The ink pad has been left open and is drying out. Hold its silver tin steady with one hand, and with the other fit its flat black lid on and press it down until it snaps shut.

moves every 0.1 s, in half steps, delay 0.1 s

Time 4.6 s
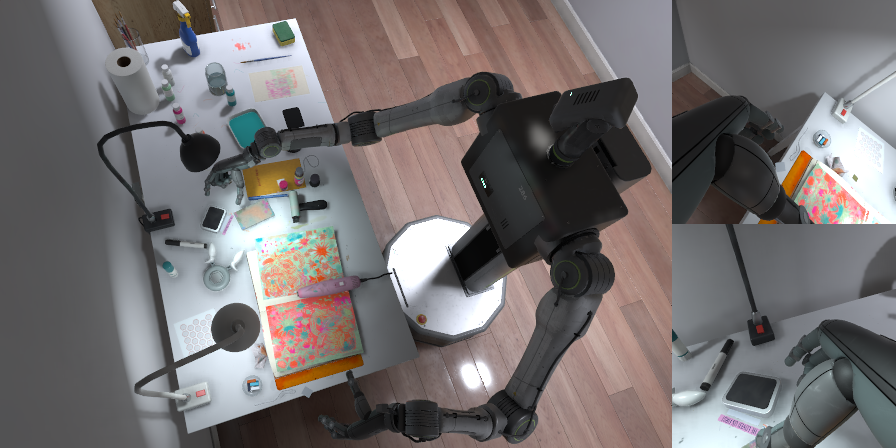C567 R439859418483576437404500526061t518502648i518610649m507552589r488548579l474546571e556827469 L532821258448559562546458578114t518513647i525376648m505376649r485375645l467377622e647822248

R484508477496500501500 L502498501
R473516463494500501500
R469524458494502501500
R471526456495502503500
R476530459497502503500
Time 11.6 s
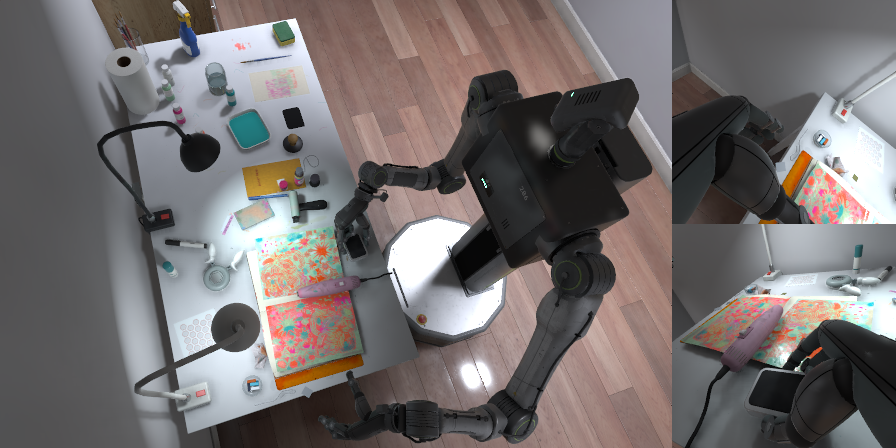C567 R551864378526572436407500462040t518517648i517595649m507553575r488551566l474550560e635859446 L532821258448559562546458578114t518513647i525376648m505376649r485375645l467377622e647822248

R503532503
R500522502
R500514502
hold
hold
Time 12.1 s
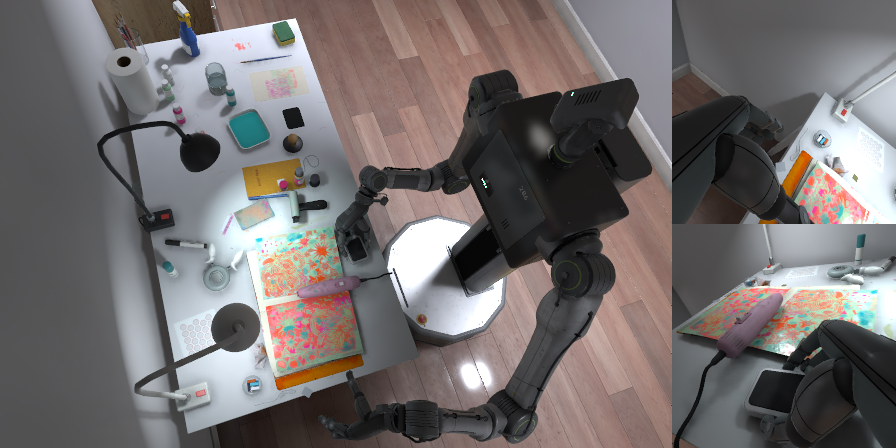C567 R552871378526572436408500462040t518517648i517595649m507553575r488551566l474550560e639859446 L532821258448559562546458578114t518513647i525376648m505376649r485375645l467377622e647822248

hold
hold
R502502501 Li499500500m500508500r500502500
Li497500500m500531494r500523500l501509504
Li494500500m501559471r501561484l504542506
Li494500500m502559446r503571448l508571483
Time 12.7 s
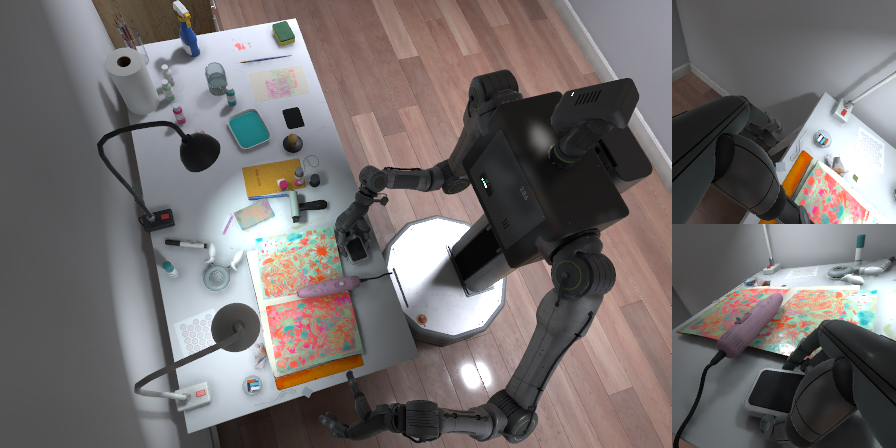C567 R552871378526572436408500462040t518517648i518595649m507553575r488551566l474550560e639859446 L532821258448559562546458578107t518513647i523376648m505400645r485392645l467384626e647822248

Lm502534454r502545439l507560452
Lr501513457l503528447
Lm501502492r501500484
Lm500501494r501500495l500499489
Ll501499497
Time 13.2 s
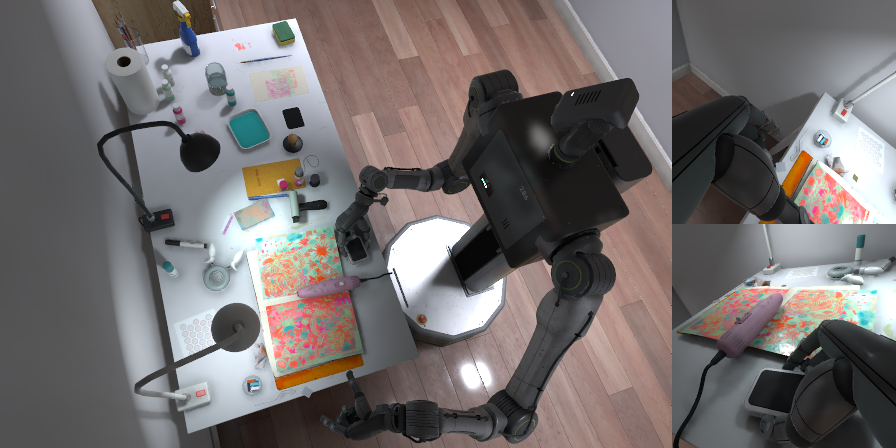C567 R552871378526572436408500462040t518517648i518595649m507553575r488551566l474550560e639859446 L532821258448559562546458578083t518513647i518376648m507448592r488452580l474454574e647822248

Rt501515498i502485498 L501498504t500496501i500506502m500500498l501500498
Rt500506500i500494500 L501502520500508502500
Rt500499500i500501500 L501510539499516504500t500491502i500511502m500500498r500500499l500500498
L501516564499526506500t500497500i500501500m500500499r499500500l500500499
R500500502i500501500 L498520579500534508500t500495501i500503501r500500499
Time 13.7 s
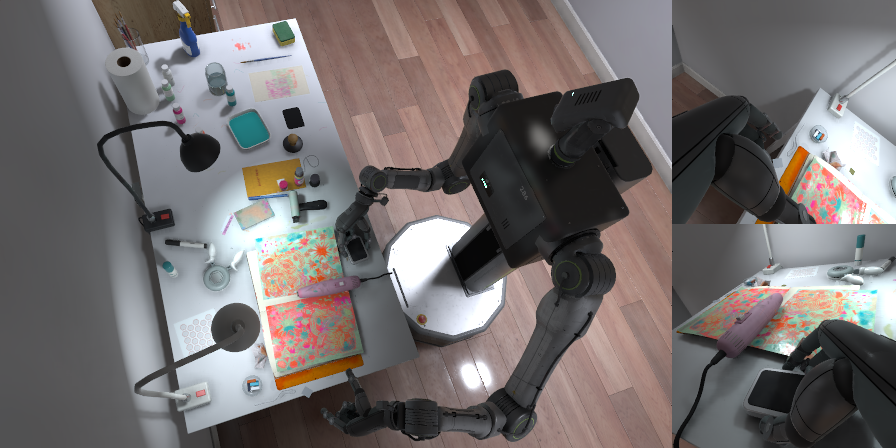C567 R552871378526572436407500462042t519515648i518596649m507553575r488551566l474550560e639859446 L532823262451558565551459576071t518506649i518386650m507448588r488452578l475453570e647823249

R499484504t499500500i500501500 L497520589500540510500t500501499i500496499m500500501r500500501l500500501
R497464511t499498500i499503500 L497520589499544513500
R490442525t500493500i500507500m500499503r500499502l500499502 L499516589499546513500
R483432541t500492500i500507500m500498508r500496504l501496504 L500514586499546513500i500499500
R472432564t500495500i500504500m500498509r500499506l500499505 L498510585498546511500
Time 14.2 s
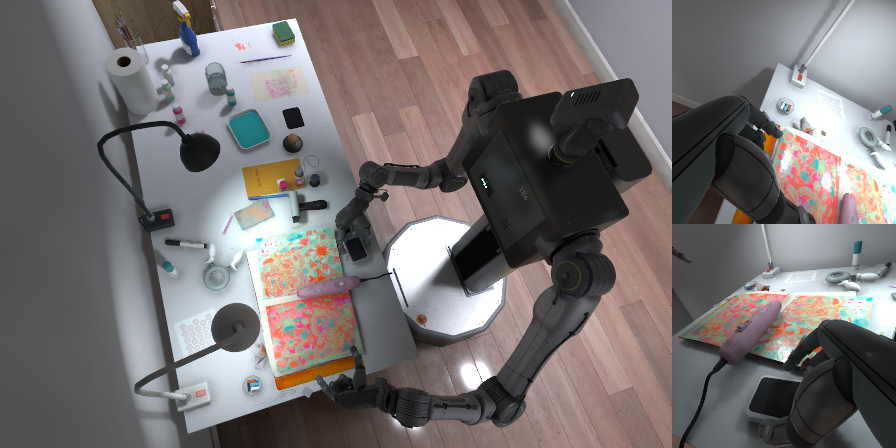C567 R551865381526572436407500462049t518510648i518602649m507552577r488550568l474549562e636859448 L532827281469555577574464556073t518506648i518382649m507448588r488452579l474453571e645830258

R463436585m500500507r500499504l501499503 L497508583498546511500
R457446601m500501505l500501504 L497504581498544511500
R454454606498502499500m500501504r500500502 L497500579501544512500
R452458608r500500502l500500503 L498500577500544510500
R451460611r500500502 L498500577500544510500
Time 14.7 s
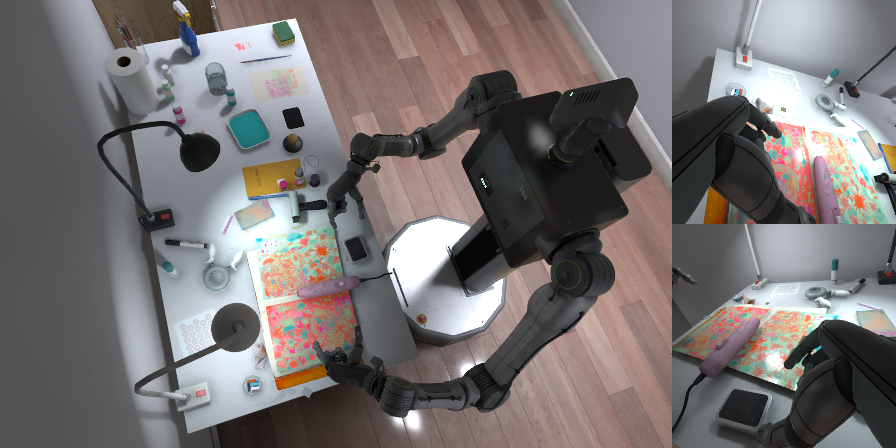C567 R542852400526572436407500463053t518507648i518604649m507552587r488549574l474548568e619856477 L532829299492554584592471527073t518506648i518382649m507448588r488452579l474453571e637834266

R449460613498502500500r500500502l501500502 L498498577498544511500
R450460615r500500502 L498498577499546513500
R452460615498504500500r500500502l501499501 L498498577499546513500
R451462613r500500502 L498498577499546513500
R449466613r500499502l500499501 L498498579498546511500
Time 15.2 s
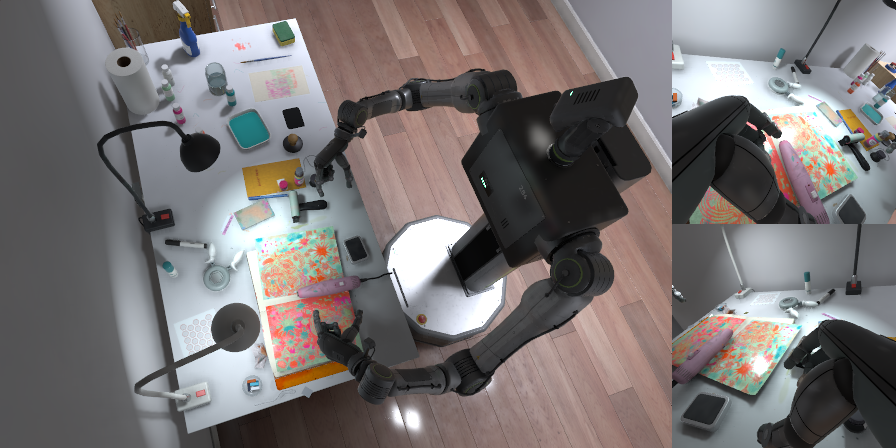C567 R531844425525571435407500464053t518507648i518604649m507552588r488549577l475547570e607837514 L532829316516555582598479494073t518506648i518382649m507448588r488452579l474453571e626835276

R450472615500504500500 L498498579498546511500
R448482618 L498500579500546510500
R448492618 L498504577501544512500
R448504616500502500500 L498510577499544513500
R450516615500504500500 L498516577499544513500
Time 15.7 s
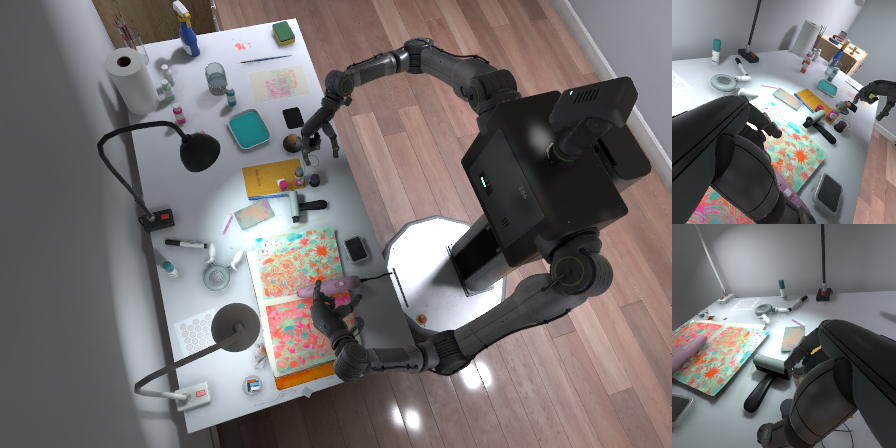C567 R517840453525571434406500465053t518507648i518604649m507552588r488548579l474546571e603809539 L532830335540558571590488458073t518506648i518382649m507448588r488452579l474453571e610833292

R451528613 L500522578498546511500
R451534613 L500526578498546511500
R451538611500502500500 L500534576499546513500
R451538611 L499542574499544513500
R452540608500504500500 L501550574499544513500
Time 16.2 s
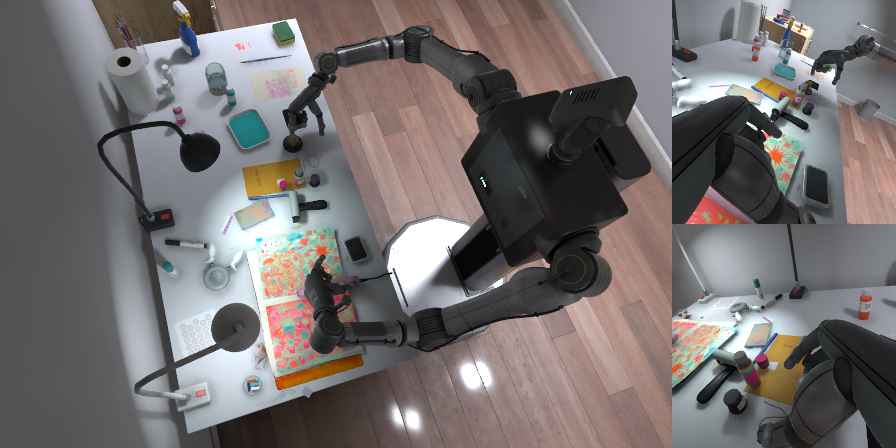C567 R506848478524571433406501467053t518507648i518604649m507552588r488548579l474546571e600804542 L533837351557562553571495430073t518506648i518382649m507448588r488452579l474453571e599829308

R452538608 L501556572499544513500
R454538606 L502558569499544513500
R453536604500502502500 L502560567498540511500
R458534597 L502556561498536511500
R462530588 L502550551498528509500
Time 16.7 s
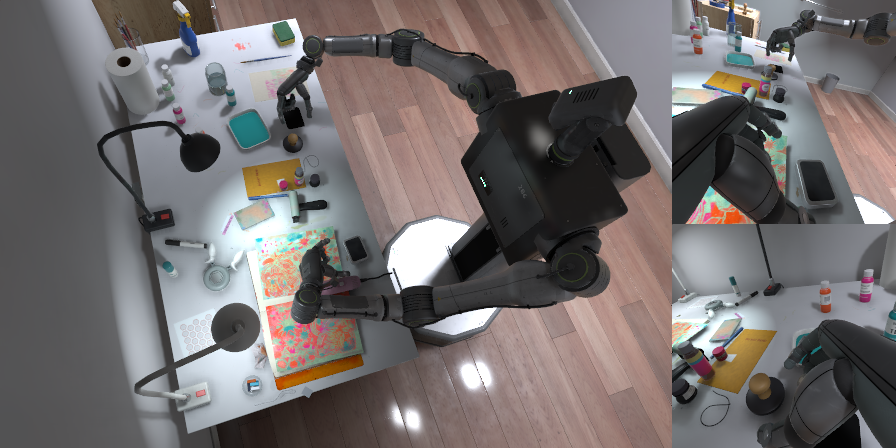C567 R495856501522570432405500469053t518507648i518604649m507552588r488548579l474546571e589805536 L533851366566567533545499411073t518506648i518382649m507448588r488452579l474453571e590822323

R469526575 L504534534499520506500
R474520562
R483514539
hold
hold
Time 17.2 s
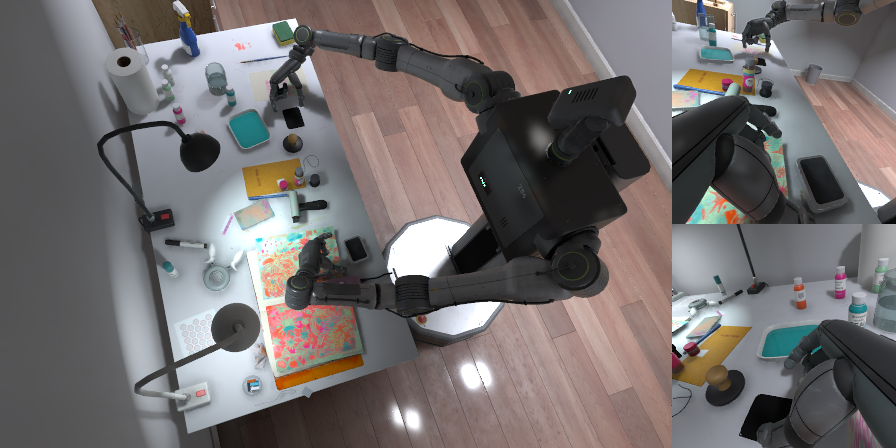C567 R489861514521570432405499469053t518507648i518604649m507552588r488548579l474546571e577803530 L533855370567569527537500407073t518506648i518382649m507448588r488452579l474453571e587819326

R504496499502502500500
hold
hold
hold
hold
R503496497
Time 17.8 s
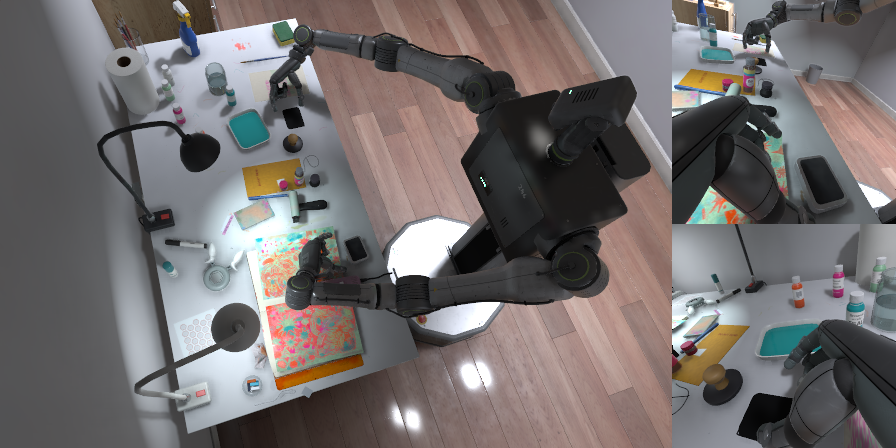C567 R489861514521571432405500470053t518507648i518604649m507552588r488548579l474546571e577803529 L533855370567569527537500407073t518506648i518382649m507448588r488452579l474453571e587820326

R503496495 L503496497
hold
R503496495
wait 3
R515510492t500502500i500498500 L516510506
R524524488t500505500i500496500 L528524512
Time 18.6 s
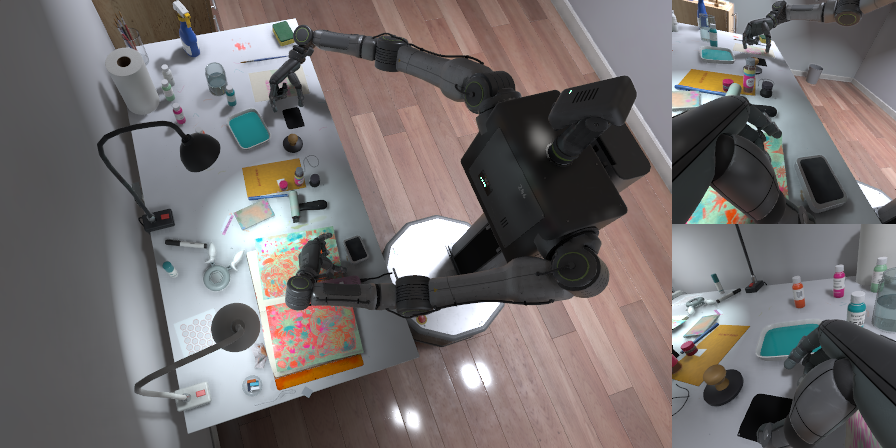C567 R489861514521571433405500470053t518507648i518604649m507552588r488548579l474546571e577804530 L533855369567569527537500407073t518506648i518382649m507448588r488452579l474453571e588820326

R529534485i500495500 L540538519500498500500
R526536488t500504500i501496500l501500499 L544542518
R518532488t500512499i501488499m500500497r500501497l501501497 L542544519
R512530489t500501500i500499500m500500501r499500500l501500500 L537542516
R506524492t500497500i500503500m500500501r500500501l500500501 L530536511
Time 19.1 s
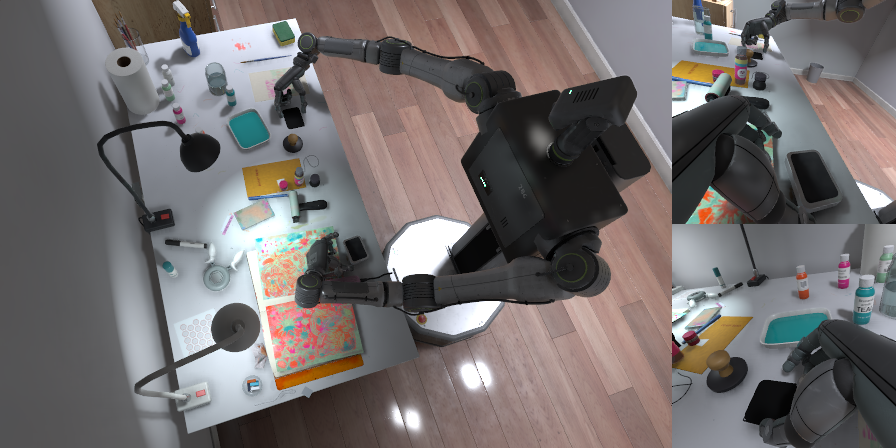C567 R493868512521571432405500470041t518515648i518596649m507552587r488548578l475547570e581808530 L540863373567569527538500408073t518506648i518382649m507448588r488452579l474453571e595827330

R504520493 L525532508
L520526507
Rt498499500i499502500 L518522506
L513516503500500500500
Rt497498500i499502500
